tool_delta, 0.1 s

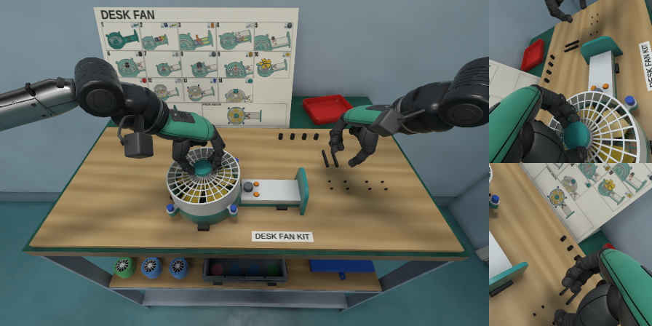R 213 333 320, 0 100 0, -40 0 92, 30, tips 15 24 124, 24 69 126, 6 69 126, -10 41 66, -21 39 60. L -88 341 295, -1 100 1, -87 -1 -48, 31, tips 16 -24 124, 25 -69 125, 7 -69 125, -10 -43 56, -22 -42 51. Base. Head 0 40. Camera 469, 0 75 66, 100 0 0

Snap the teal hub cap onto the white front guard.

R500500500t500500500i500500500m500500500r500500500l500500500 L500500506500500500485t504462484i497521493m499519492r500500500l500500500 B500500500
